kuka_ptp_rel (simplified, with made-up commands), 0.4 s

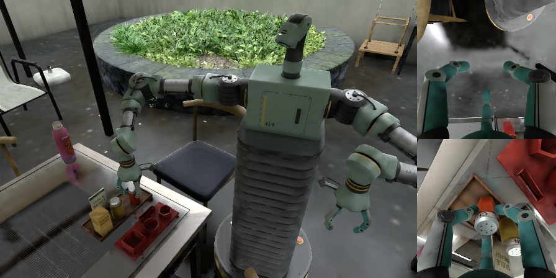R joints 82 88 -108 103 105 -77 39, 333 -538 816, 0 0 -100, 100 -1 0, 36, tips 0 -25 147, 22 13 147, -24 14 147. L joints 73 53 -68 134 135 -129 135, 360 231 955, 0 0 -100, -98 -18 0, 70, tips 0 44 147, 37 -21 146, -37 -21 147. Torso joints 365. Base. Camera 1021 24 1660, -78 -26 -57, -32 95 -1

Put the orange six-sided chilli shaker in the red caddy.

R: PTP_REL {A1 1.20, A2 0.89, A3 1.15, A4 0.99, A5 1.40, A6 -2.90, A7 0.90}
R: GRIP(19.6)
R: SET_thumb({thumb_x 0.0, thumb_y 6.8, thumb_z -3.2})
R: SET_index({index_x -8.0, index_y -4.4, index_z -3.8})
R: SET_middle({middle_x 8.5, middle_y -4.8, middle_z -4.3})
L: GRIP(70.0)
